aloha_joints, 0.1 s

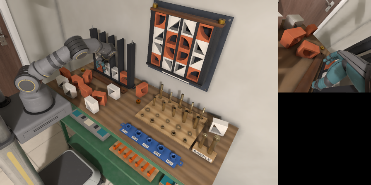R joints 38 56 48 84 1 49 -92, 539 71 911, 5 2 -100, 11 99 3, 63, tips 12 2 105, 18 77 106, 3 77 105. Torso joints 578. Base. Camera -180 -802 1599, 63 46 -63, 62 -78 4
[0.659, 0.982, 0.844, 1.459, 0.012, 0.858, -1.603, 0.78, 0.012, 0.002, 0.105, 0.018, 0.077, 0.106, 0.003, 0.077, 0.105, 0.578, 0.000, 0.000, 0.000]

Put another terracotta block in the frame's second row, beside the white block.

[0.661, 0.983, 0.844, 1.458, 0.012, 0.859, -1.605, 0.79, 0.012, 0.002, 0.105, 0.018, 0.078, 0.105, 0.003, 0.077, 0.105, 0.578, -0.001, -0.037, -0.002]
